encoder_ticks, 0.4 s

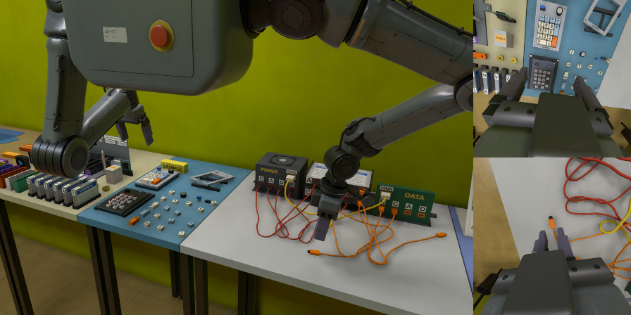R joints 34 69 -87 117 -45 -29 23, 234 -294 72, -2 14 -99, 99 12 0, 22. L joints -23 1 11 137 39 -102 -46, 305 350 224, 26 0 -97, 0 -100 0, 94. Torso joints 610. Base. Camera -579 -399 593, 85 37 -36, 40 -92 1
2440,2838,1058,3375,1541,1720,2312,22,1786,2057,2172,3604,2487,888,1521,94,610,0,0,2048

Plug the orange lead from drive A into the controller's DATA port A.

2434,2829,1054,3362,1549,1718,2297,22,1786,2056,2173,3604,2487,888,1520,94,610,0,0,2048
